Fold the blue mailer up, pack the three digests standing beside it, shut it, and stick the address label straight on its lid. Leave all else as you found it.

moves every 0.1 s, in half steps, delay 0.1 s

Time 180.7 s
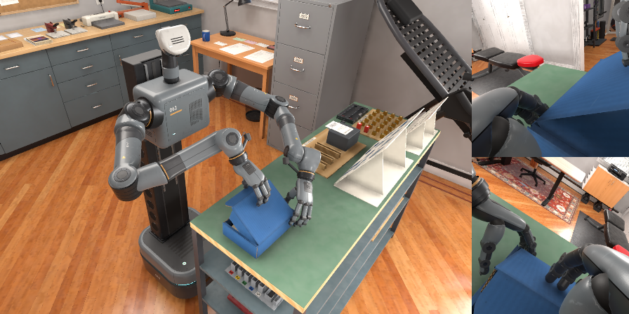C536 R521699468506599509573502431073t517501623i527589625m506591624r484590621e417672448 L554722467455588485476505597086t517504624i528402624m506402625r483403621e550676585

R520532479t499504501
R522530478t499506501 Li500502500
R513526486498500499500m500499500
R504522495495500496500t500506501i500498500r500498500
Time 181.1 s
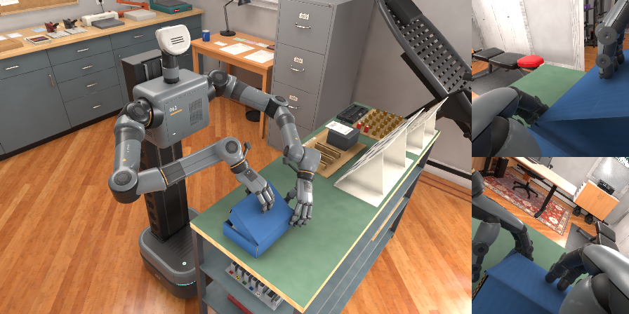C536 R526705464512599503573493432076t517498623i527589625m506591624r484590621e417676449 L554722467455588484476505597086t517504624i528402625m506402625r483403621e550676585

R495520503494500494500t501509501i500496500m500498500r501493500 Li500502500
R490518505494500494500i500495500e483506501
R489518507r500499500e485504501 Li500503501
R489518509499502497500e489506502
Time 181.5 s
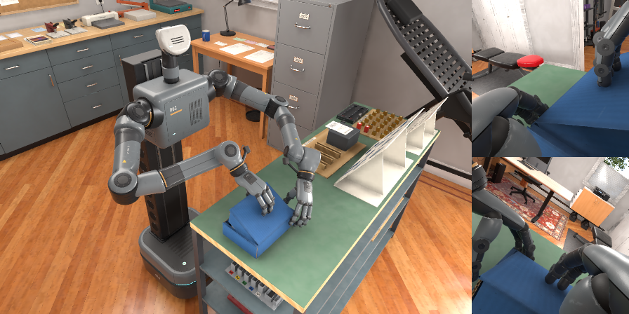C536 R525708465517599498573487433074t517500624i527587624m506592624r484589621e414677449 L554722467455588485476505597085t517504624i528402624m506402625r483403621e550676585

R491516508r500499500
hold
Rr500499500
hold
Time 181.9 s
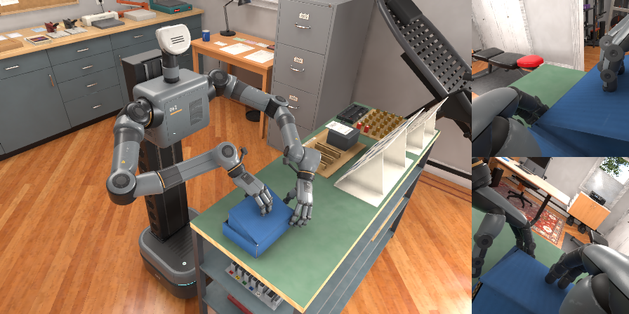C536 R524709466518598497572484432074t517500624i527588624m506594624r483591621e413678449 L554723467455588484476505597085t517504624i528403625m506402625r483403621e550676585

hold
Rm500494500 Le494518500
Li500501500e484542497
Le478552497
L500500500e473556493
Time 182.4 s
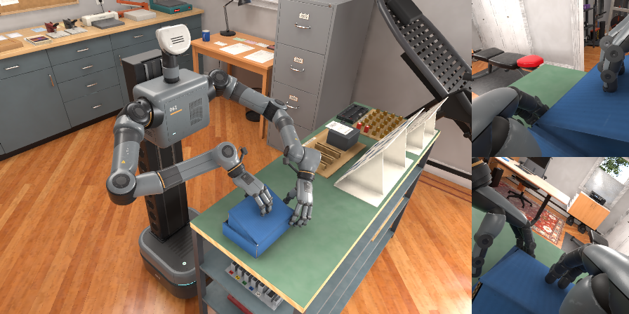C536 R524709466518598497572484432074t517501624i527588624m506595624r483592621e413678449 L554722467455588485477505597085t517504624i528403625m506402625r483403621e548680585

Li500501500e470552490
Le467550487
Rt500504500i500498500m500496500r500499500 L506498502e469540485
Rt500501500i500499500m500499500r500499500 L521492505e487514489
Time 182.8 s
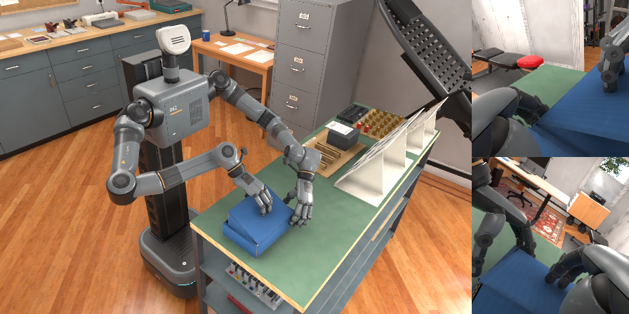C536 R524709466518598497572484432074t517501624i527588624m506595624r483592621e413678449 L555722467455588485477505597085t517504624i528403625m506402625r483403621e540693582

Rt500499500i500501500m500501500r500501500 L535484510
Rt500499500i500501500m500502500r500502500 L540478513i500499500
Rt500500501i500502500m500502500r500502500 L537472521500498500500
Rt500500501i500502500m500503500r500503500 L533462534
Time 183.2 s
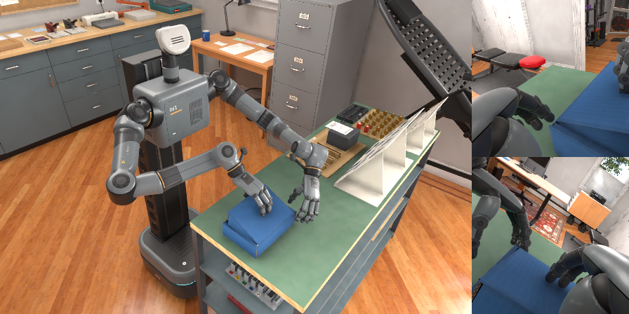C536 R524709466518598497572485432081t517496623i528590624m506596624r483594621e413678449 L561719470455588485476505597085t517504624i528403625m506402625r483403621e541691581

Rt500497500i501509500m500507500r499506500 L530452550500500500500
Rt500498500r499507500 L530444561
R501502498503500503500t500499500i501511500m500502501r500504500 L530440567500500500500
R503500499511500512500i500504500m500498500 L529444571499496497500
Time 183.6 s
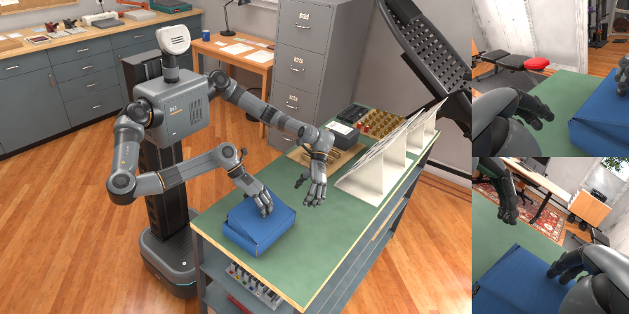C536 R524710466517599498572487432094t517490623i528598624m506603624r483600621e413678449 L568708481456588484476506597085t517504624i528403625m506402625r483403621e545689589

R503500499514498515500i500500501 L531454576496490494500
R502504501513498513500t500504501i500497500m500497500 L534464579492484491500
R499508502508500509500i500498500m500496501 L538472582491480489500
R497506503t500505501 L539478585492476487500
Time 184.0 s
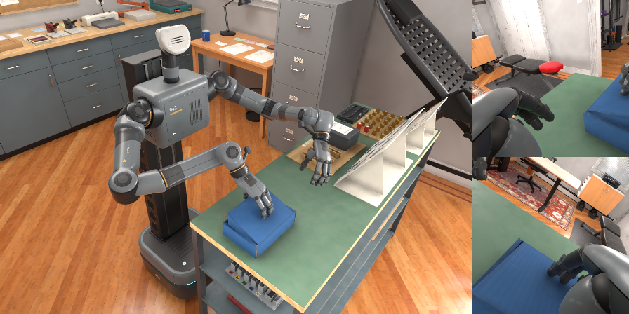C536 R523710466508599506573498432096t517490622i528600625m506603623r483600621e416677449 L575698498463590476467512594085t517504624i528403625m506402625r483403621e546688604

R496506507503500503500m500495502 L539480585490474486500
R493508508505500504500t500505501m500493502 L538480587488474485500
R493510508505500504500 L538480587491474484500
R491512508504500506500t500501501m500491501 L538480587491474484500
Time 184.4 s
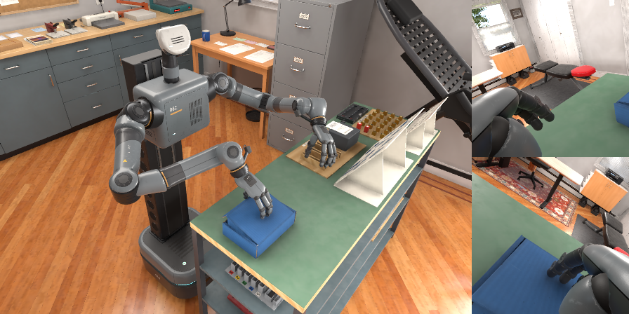C536 R522710467506599508573501431090t517495623i528599625m506603625r483600621e416677449 L585693518482590461450525583085t517504624i528403625m506402625r483403621e539690628

R491514508506500506500t500499500 L537482584489474484500
R494516506508500507500m500492500 L539482585488474485500
R494516506508500507500 L539482585490474486500
R494518506 L539482585491474484500
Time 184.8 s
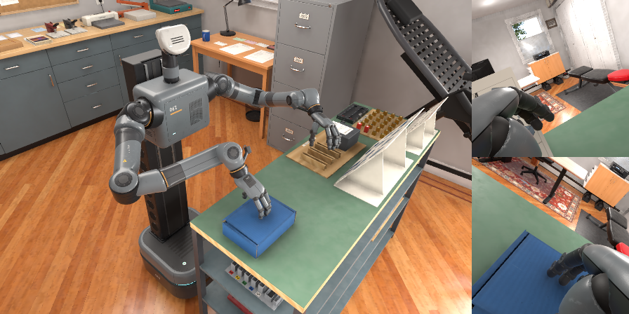C536 R521711468503599511573506432090t517494624i528599625m506601624r483600621e416677449 L594688537501588452438538569085t517504624i528403625m506402625r483403621e529692642

R494508504 L539484585491474484500
R495486503m500492502 L539484585489474484500
R497462503 L541482584489472484500
R499444502 L540482583491474484500
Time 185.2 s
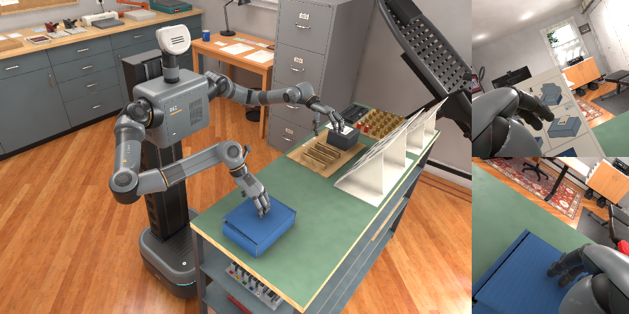C536 R521708469502599513573507432087t517494623i528599625m506595625r483600621e417675449 L603684555522582447432552552085t517504624i528403625m506402625r483403621e518697649

R499450502m500499500e509470492 L533486572492478487500
R500474500m500501500e506482496 L516494539496488494500
Rm500502500 L505498510498496499500
R501500498m500504499
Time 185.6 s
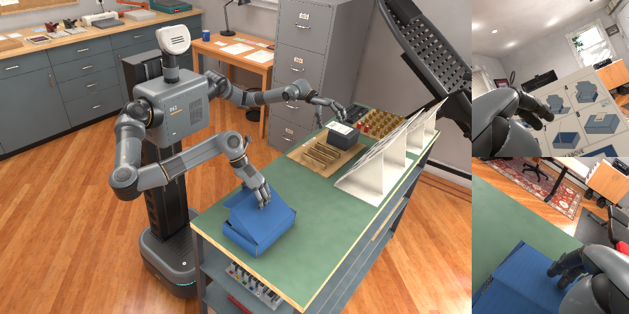C536 R521701469501599513572508432087t517494623i528599625m506595625r483600621e418672448 L608682565532578446430558543085t517504624i528403625m506402625r483403621e513699651

Rm500505499
hold
Rt500502500i500498500m500498500r500498500 L499500497
Rt500506500i500495500m500495500r501494500 L486508468504510506500
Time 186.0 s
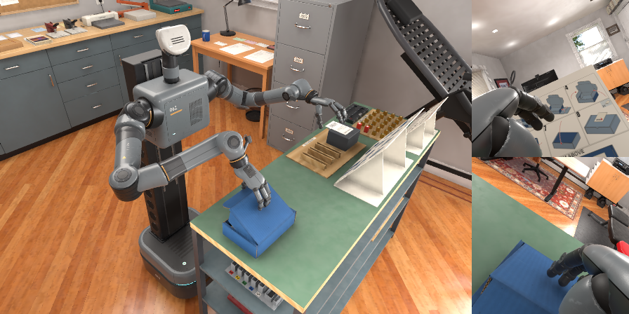C536 R521701469501599513572508432089t517494623i528599625m506599624r483600621e418672448 L608682564532578446430558543085t517504624i528403625m506402625r483403621e513700650

R500498500 L469516428511522512500
R498498499502500501500t500505500i500495500m500495500r501494500 L459520408511528516500
R498496499t500505500i500495500m500495500r500495500 L457520403513530519500
R498496499501500503500t500507501m500498500 L456520405513530519500
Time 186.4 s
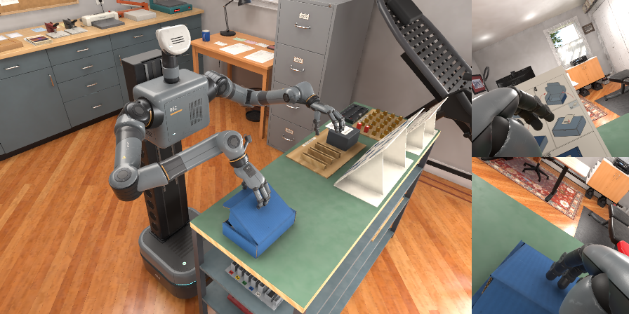C536 R520701469501599514572509432078t517499623i528593625m506593625r483593621e418672448 L601686549515584448433548557085t517504624i528403625m506402625r483403621e519696649

R500496500t500520501i499490501m500495500 L458520406511530516500
R500496500t500520500i499490501m500494500 L458520406511530516500
R500496500t500515499m500495500r500499500 L457520403513530519500
R500496500502500501500t500506499i500496500m500495500r501491500 L457522403513530519500
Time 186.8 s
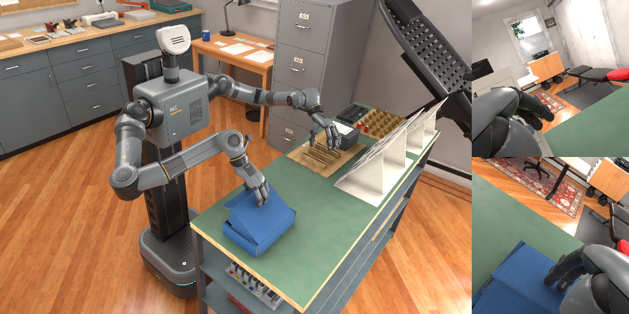C536 R520699469500599514572510432053t517516624i527583626m506587625r483591621e418671448 L591690529493589456443533575085t517504624i528403625m506402625r483403621e532690640

R500498500t500500499i500497499m500495500r501487500 L455522402511530518500
R500498500t500492500i500501499m500497500r501494500 L455520402511530516500
R497496501t500485500i501507499m500504500r500505500 L457520403511528516500
R497496501501500503500t500486500i501510500m500508500r499510500 L461518415509524516500
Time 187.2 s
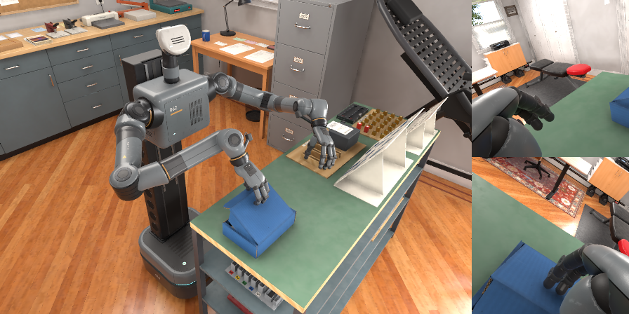C536 R520699469500599515572511432051t517515624i527581625m506584625r484581621e418671448 L581695509472591468458518589085t517504624i528403625m506402625r483403621e542687623

Rt500491500m500507500 L478510452506514508500
Rm500503500
hold
L499500504
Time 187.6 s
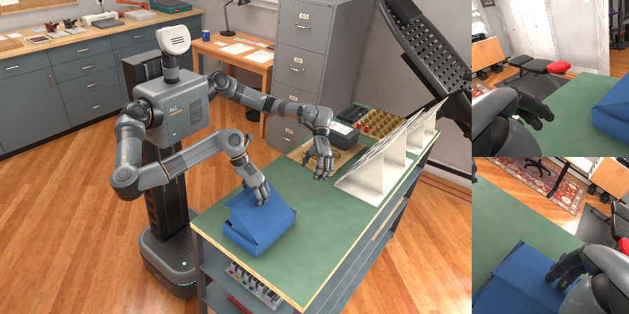C536 R520698469499599515572512432071t517503624i527590625m506591625r484590621e419671448 L577697501465590475465512593085t517504624i528403625m506402625r483403621e546687611

hold
hold
Rm500499500
L492504485501504503500
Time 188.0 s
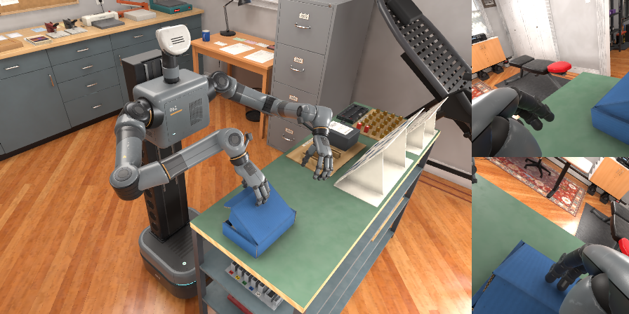C536 R520698469499599515572512432071t517503624i527590625m506591625r484590621e419671448 L577697501465590474464513593085t517504624i528403625m506402625r483403621e546687611

L480510459504512506500
R498498499 L471520435508516509500
R497498497502498501500 L469532424508514509500
R499496497 L469542424504510506500
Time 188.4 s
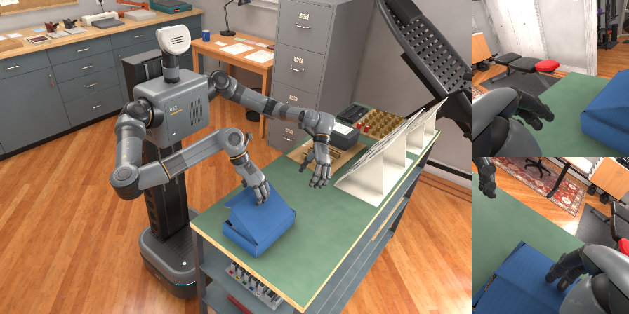C536 R520698470498599515572512432070t517503624i527590625m506590625r484590621e419671448 L572701491458589481472507596085t517504624i528403625m506402625r483403621e547686602

R499496502 L471550431501506503500
R499494504 L472554438
R499496502502500501500 L476554441
R498496499 L474552447
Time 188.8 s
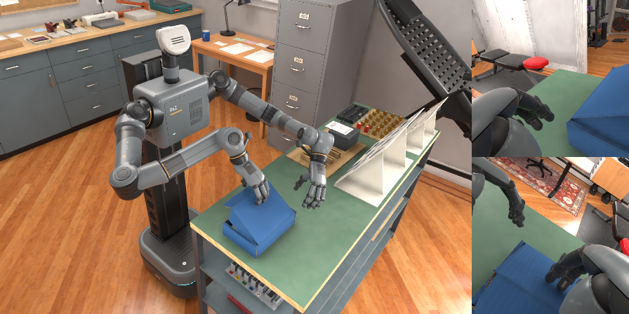C536 R519697470498599516573512433070t517503624i527590625m506590625r484590621e419670448 L566712476455588484476505597085t517504624i528403625m506402625r483403621e545688588

R498496499 L470542456
R500500500497500497500 L466532470
R505510497489500490500 L464522482
R506518494482500483500 L467516493500500500500
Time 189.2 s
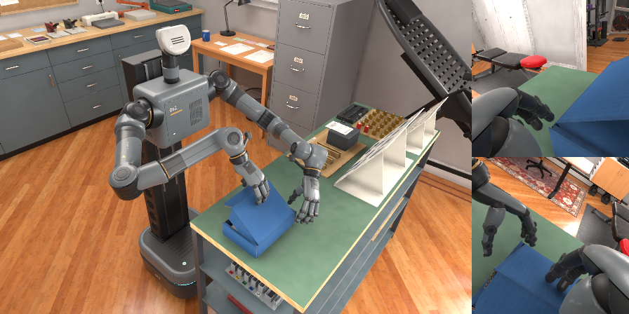C536 R520697469500599515573510432070t517503624i527590625m506590625r484590621e418670448 L559720468456588484476505597085t517504624i528403625m506402625r483403621e542691581

R506522494481500481500 L471510499
R510522491486500485500t500501500 L480508502
R513524486491500489500t500502500
R518524483t500503500
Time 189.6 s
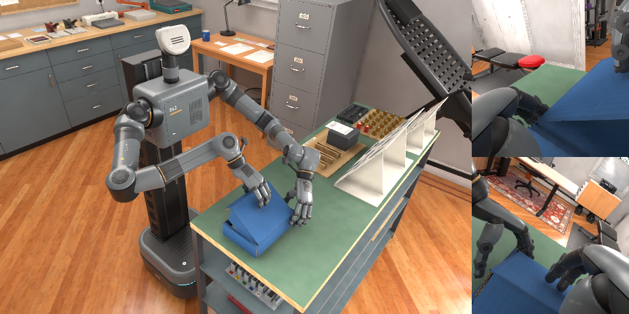C536 R522701467512599503573494432073t517501623i527590625m506590625r484590621e415674448 L554722467456588484476505597086t517504624i528402625m506402625r483403621e540694582

R520524479500502500500t500505500 Li500501500
R516522484
R506520494499500497500t500507501 Li500502500
R497518501496500494500t501507501
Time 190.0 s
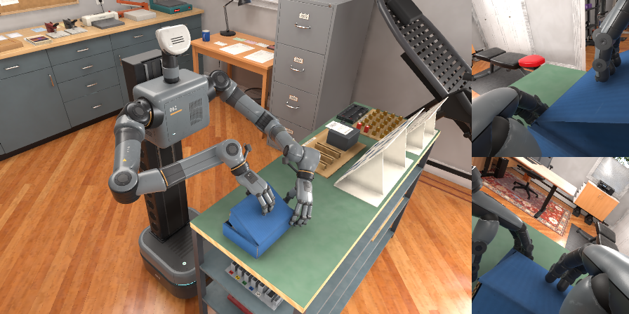C536 R525706464513599502573492432074t516500623i527590625m506590624r484590621e416676449 L554722467456588484476505597086t517504624i528401624m506402625r483403621e540694582

R492518506494500494500t501508501
R491518508495500496500t501509501 Li500503501
R490516509497500497500 Li500504501
R491516508t501509501
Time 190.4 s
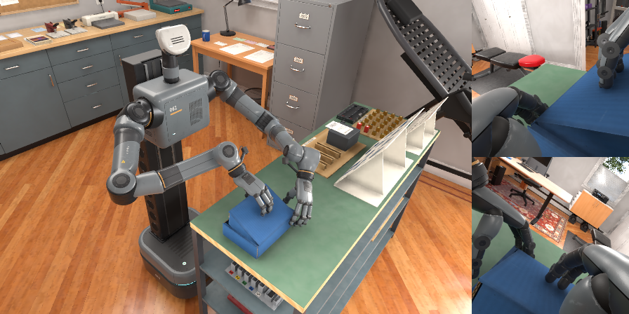C536 R524708465517598498573486433074t516502623i527590625m506594624r483591621e413678449 L554722467456588484475505597086t517504624i528401624m506402625r483403621e540694582

R494514504m500494501
R497510503505502504500t501508500m500493500r500498500 Li500504501
Rm500492501
Rm500490500
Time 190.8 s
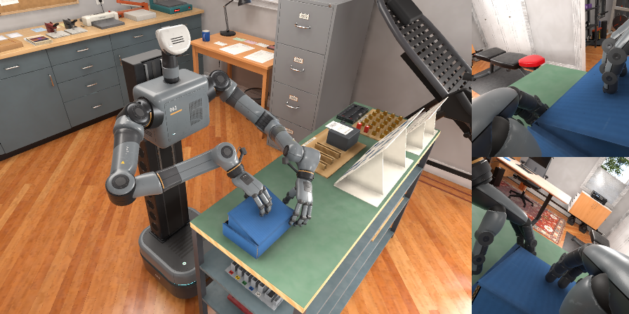C536 R523710466518598498572485433073t516503624i528590625m506595624r483592621e412679450 L554722467456588484476505597086t517504624i528402625m506402625r483403621e540694582

R497508501503500503500m500489500r500497501
Rm500488500
R498508499506500506500t501500501i501507500m500495501r500504501 L508496503
R501508498511500510500t501495501i501509500m500499501r499510500 L524490504500500500500i500504500
R503508497513500513500t501494501i501508500m500501501r499511500e510486495 L537484508
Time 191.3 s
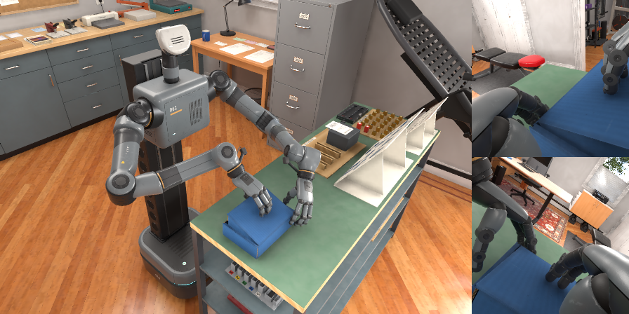C536 R523710466515599500573489433079t517500624i528596625m506594625r483595622e413678450 L556721468456588484476505597084t517504624i528405625m506402625r483403621e541693582

R504508495511500510500t501495501m500502501r499506499 L540480512500498500500i500500499
R501506498509500510500t500496500m500504500r500501500 L538472524i500497500
R497504503508500509500m500504500 L535460539
R494504504508500507500m500504500r500499500 L531448553i500498500
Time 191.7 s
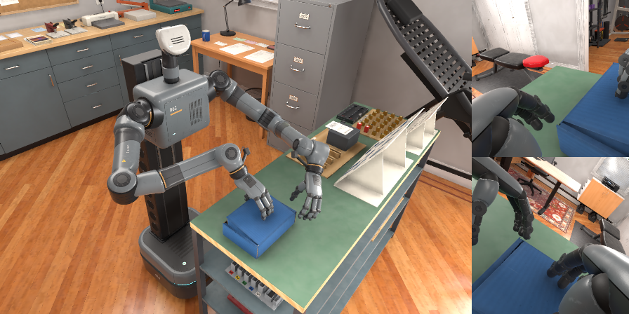C536 R523711466509599505574497433087t518494624i528600625m506596625r483601621e415676449 L563716472456588484475505597085t517504624i528404625m506402625r483403621e542691583

R494506504508500507500m500504500 L528442562
R494510506506500506500 L528442568500498500500
R494510506506500506500 L529446571499496497500e514484564
R493512508506500506500 L531454576496490494500
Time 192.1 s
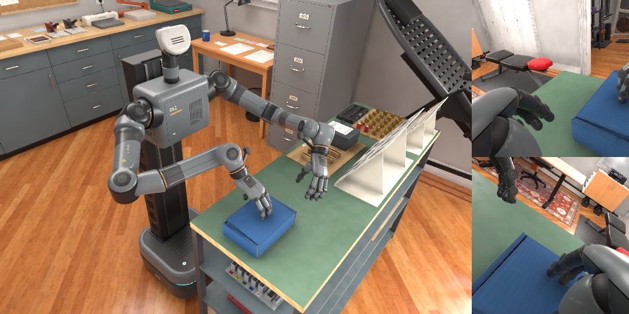C536 R522711467506599509574502433090t517494624i528599625m506602624r483600621e415676449 L570704485457588482473506596085t517504624i528403625m506402625r483403621e546688593

R493516508508500507500 L534464581492484491500
R494516506506500506500m500496501 L537472584491478489500
R496512505504500506500m500494501 L539478585490476486500
R496514505m500493501 L539480585491476484500
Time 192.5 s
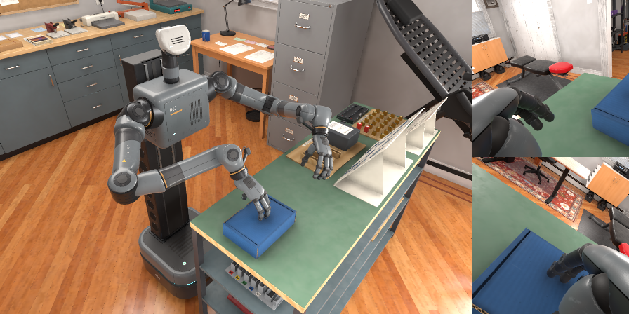C536 R521712468503599512574506433092t517494624i528599625m506606624r483600621e415676449 L578696503467590472461515591085t517504624i528403625m506402625r483403621e546687611

Rm500491501 L539482585491474484500
R497506503m500490502 L539482585490474486500
R497490503m500489502 L539482585490476486500
R497474503m500489502 L539480585489474484500
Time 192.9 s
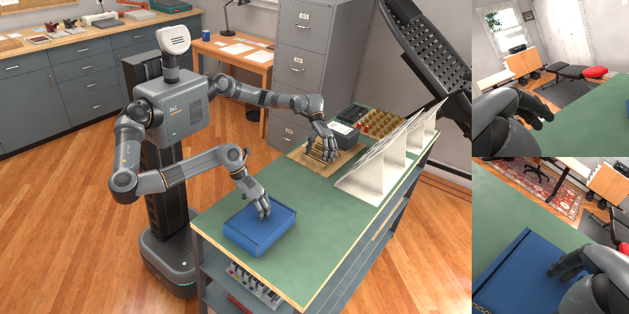C536 R521712468502599512574507433089t517494624i528599625m506599625r483600621e416676449 L588691524487590458446529579085t517504624i528403625m506402625r483403621e537687635

R499460502m500497500 L537480584489474484500
R499458502m500503500 L537480584491474484500
R499460502m500505499 L539482585491474484500
R500470500 L539484585489474484500
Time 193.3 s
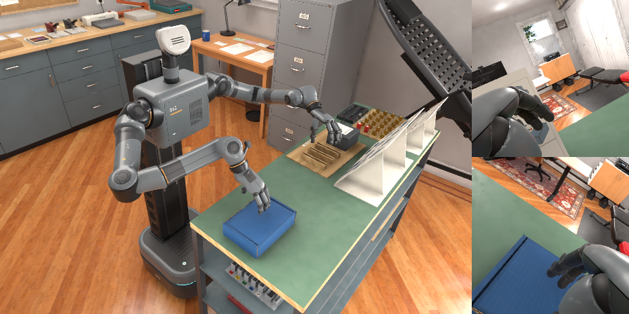C536 R521703468501599513574508433088t517494624i528599625m506598625r483600621e417673448 L597687542508586450436543564085t517504624i528403625m506402625r483403621e526690647

R500486500 L539484585488474485500
Rm500501500 L539482585490474486500
L539482585491474484500
L531488565492478487500
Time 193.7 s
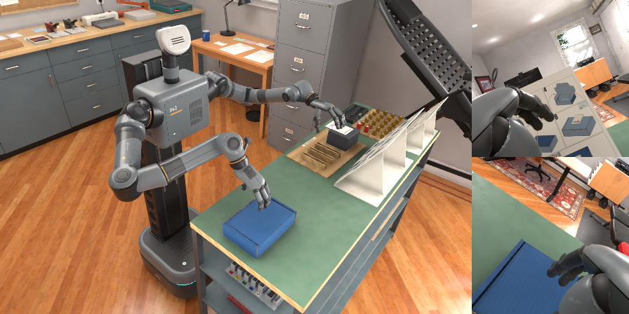C536 R521702468501599513574508433089t517494624i528599625m506600625r483600621e417672448 L605683558525581447431554549085t517504624i528403625m506402625r483403621e518694652

L514496532
hold
hold
hold
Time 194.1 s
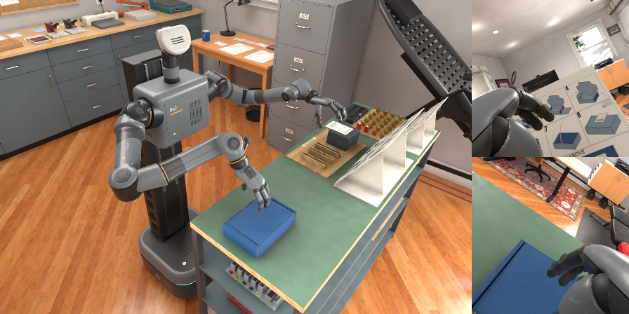C536 R521702468501599513574508433089t517494624i528599625m506600625r483600621e417672448 L608682564532578447430558543085t517504624i528403625m506402625r483403621e513697653

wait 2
Lt500501500i500498500m500506499r500501501
Lt500504500i500496500m500527493r502519499
Lt500507499i500494500m500547472r504547482
Lt501507498i501494499m500545456r504554457
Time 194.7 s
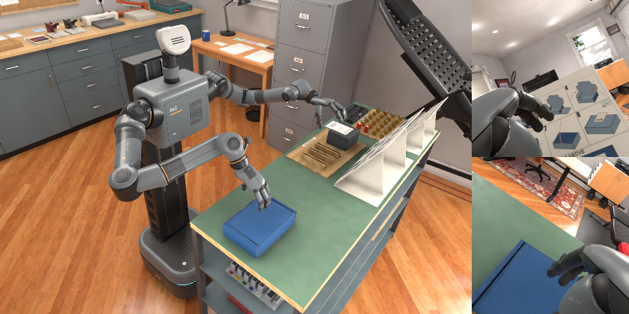C536 R521702468501599513574508433089t517494624i528599625m506600625r483600621e417672448 L608682564532578447430558543083t516506624i528401625m506411623r483406621e513697653

Lr502536450
Lr501514467
Lm500502493
Lt500501500m500501495r500500494
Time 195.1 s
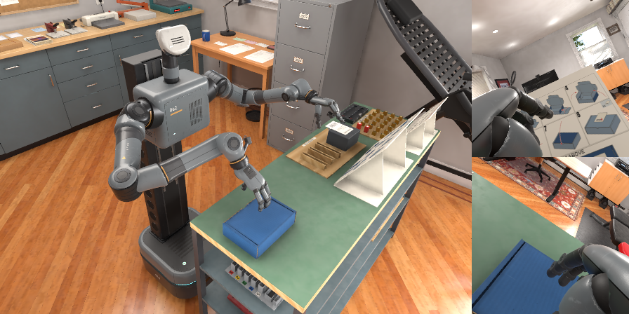C536 R521702468501599513574508433089t517494624i528599625m506600625r483600621e417672448 L608682564532578447430558543069t517512622i529398625m506456580r487460571e513697653

hold
hold
Lm500500499
hold
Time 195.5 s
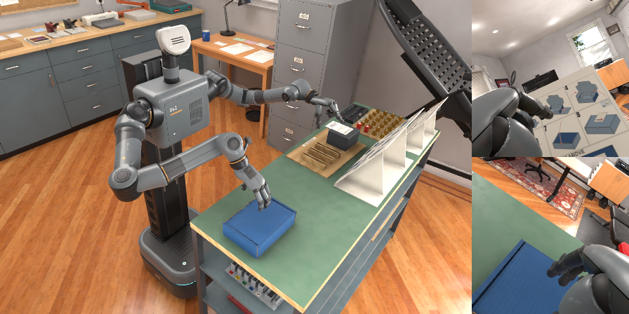C536 R521702468501599513574508433089t517494624i528599625m506600625r483600621e417672448 L608682564532578447430558543070t517513622i529398625m506456575r487460567e513697653

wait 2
R499496483499482502500t499501500i500499500m500498500r500498500 L503508547493494496500t500492502i500501500
R500492468497464503500t499504500i500496500m500495500r500495500 L506518595489488490500t500486502i500506500
R499490466497456503500 L503522615485486489500t500483501i499510500
R499490466496456505500t500503500i500496500m500495500r500495500 L505522616485484489500t499487500i499509499
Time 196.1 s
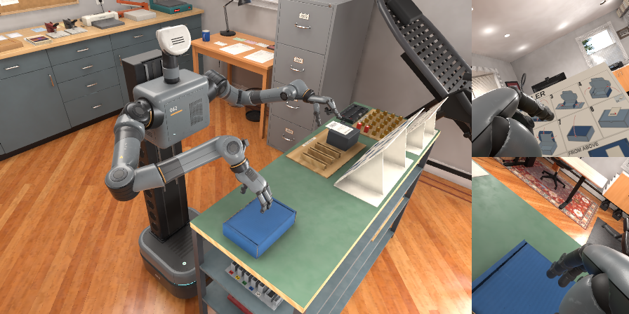C536 R521701464497599512584509446084t517496624i528597625m506597625r483597621e415671447 L609684577539573444431563535058t517503624i528403626m506456575r487460567e505699655

R502490463496458505500t500503500i500496500m500495500r500495500e489476494 L507524612487484487500t499490499i499509499
R502492463497458503500i500496500m500495500r500495500 L507526610487486487500t500488500i499511500
R500492462497456503500t500503500i500496500m500495500r500495500 L508526615485486489500t500485500i499512500
R500490464496456505500i500496500m500495500r500495500 L507524612485486489500t500487500i499512500e454496510
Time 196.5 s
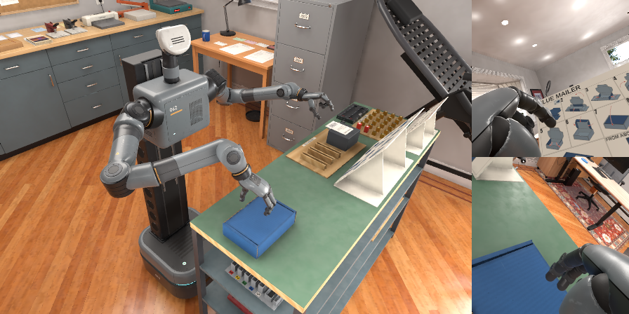C536 R521699456490599508596512476075t517500624i528592625m506591625r483591621e413666446 L611689602551563442434573520036t517489623i527416625m506456575r487460567e489700661

R501490466496456505500t500502500i500496500m500495500r500495500 L507526604485486489500t500491500i499512500e466528482
R501494466496456505500t500502500i500496500m500495500r500495500 L509532587484488486500t500494500i499512500
R501494465496458505500i500496500m500495500r500495500 L509548549479494480500t500494500i499510500
R500492462496458505500t500502500i500496500m500495500r500495500 L509556511479498476500t500499500i499505500
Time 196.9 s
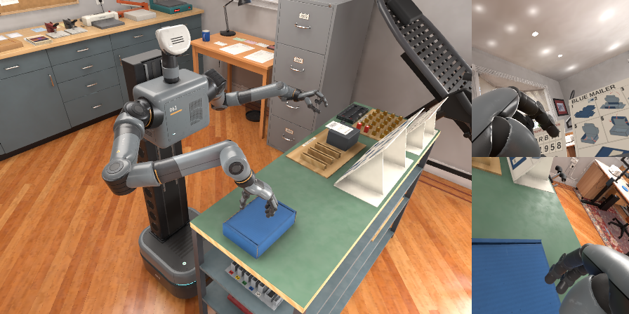C536 R520697447484599500598516513066t517503624i527587625m506584625r484584621e417663446 L613696623564546439443582502016t517476624i525432625m506456575r487460567e482710652

R500492464497456503500i500496500m500495500r500495500 L504538493484500484500t500497500i500503500
R500492464497456503500t500502500i500496500m500495500r500495500 Lt500499500i500503500
R497490465494456504500i500496500m500495500r500495500 L500500500t501492498i499510497m500500498r500500498
R498492470494460504500t500502500i500496500m500495500r500495500 Lt501500500i500501500m500500499r500500501
